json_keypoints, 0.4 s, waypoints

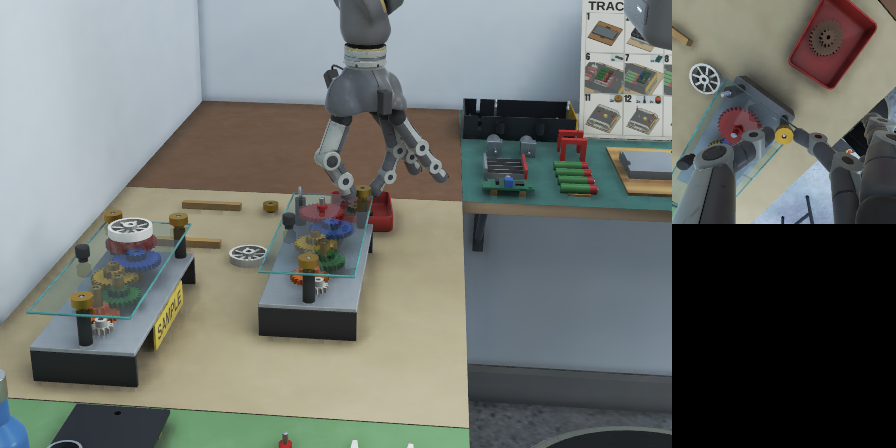R 530 85 115, 0 0 -100, -82 -57 0, 23, tips 0 -24 176, 30 108 170, 0 22 179, -30 116 165. Base. Camera 400 1452 603, 11 -92 -37, -99 -13 1
{"arm": {"points": [529.5, 85.3, 234.9, 547.2, 97.7, 115.0, 512.0, 73.0, 114.9], "thumb": [0.0, -24.5, 175.9], "index": [30.3, 107.8, 169.8], "middle": [0.0, 21.8, 178.5], "ring": [-30.3, 115.7, 164.7]}, "base": [0.0, 0.0, 0.000]}

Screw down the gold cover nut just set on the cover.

{"arm": {"points": [530.2, 84.6, 235.6, 532.3, 109.2, 115.6, 528.5, 60.0, 115.6], "thumb": [0.0, -27.4, 175.9], "index": [30.3, 112.8, 166.8], "middle": [0.0, 25.6, 178.4], "ring": [-30.3, 117.7, 162.7]}}
